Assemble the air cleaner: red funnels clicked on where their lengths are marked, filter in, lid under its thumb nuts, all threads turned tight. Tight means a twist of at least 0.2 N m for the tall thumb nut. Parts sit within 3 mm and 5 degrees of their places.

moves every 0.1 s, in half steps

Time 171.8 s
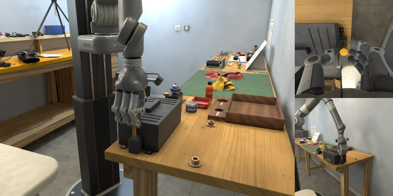C518 R487579438500600500464500407031t500472676i530526678m500526678r470525678e478425488

R500500500501394499500
R500502500501394499500
R500500500500394500500
R499500501500396500500
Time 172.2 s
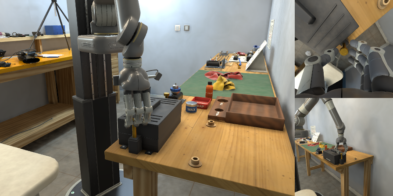C518 R487579438500600500545500410031t500472676i530526678m500526678r470526678e469425485

R499500501500396500500
R500500500500394500500
R500500500500394500500
R500500500500394500500
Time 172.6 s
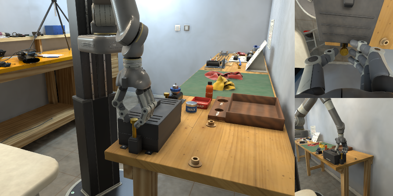C518 R487579438500600500596500472031t500472676i530526678m500526678r470526678e460426483

R500500500500394500500
R500500500500394500500
R500500500500394500500
R500500500500394500500
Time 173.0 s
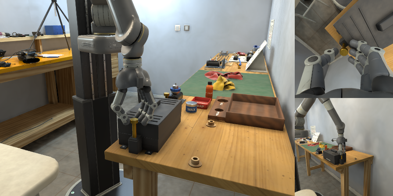C518 R487579438500600500590500543031t500472676i530526678m500526678r470526678e451428480

R500500500500398500500
R500500500500414500500
R500500500500434500500
R500500500500464500500
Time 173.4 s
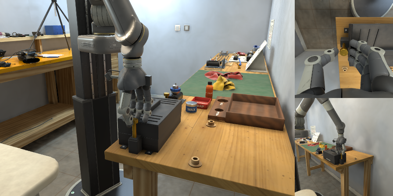C518 R487579438500600500541500591031t500472676i530526678m500526678r470526678e445430478

hold
R501500501500500500500
hold
Rt500504500i500496500m500496500r500497500
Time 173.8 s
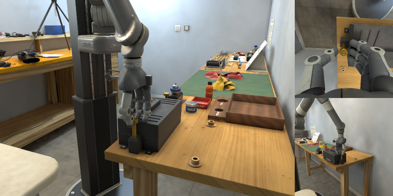C518 R487579438500600500540500592031t500472676i530526678m500526678r470526678e445430478

Ri500495500m500495500r500496500
R500498500500502500500t500504500i500495500m500495500
R500498500500506500500t500504500i500495500m500495500r500496500
R500500500500514500500t500504500i500496500m500495500r500496500
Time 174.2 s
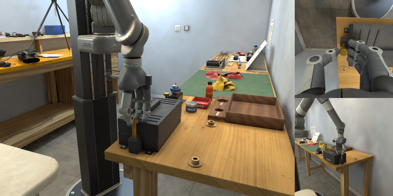C518 R487579438500600500543500590022t500476676i530520678m500521678r470521678e445430478

R500500500500534500500t500499500m500499500r500496501
R500500500500558500500t500514495i500494498m500492497r500495498e510496502
R500500500500580500500t500527488i500487495m500484494r500488495
R500500500501598499500t500533483i500485493m500481492r500486493
